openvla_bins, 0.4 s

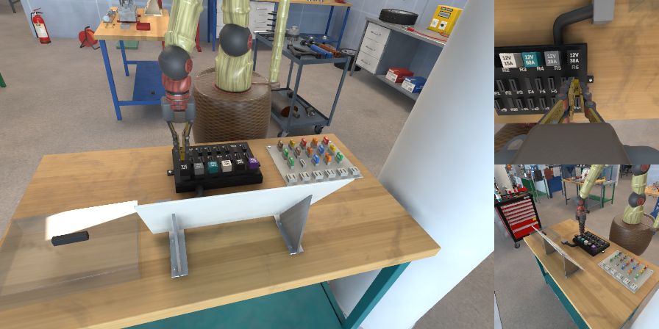R -208 -42 867, -9 79 61, -96 9 -26, 8. Camera 606, 9 -78 -61

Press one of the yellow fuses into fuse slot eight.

127 138 137 128 128 128 0
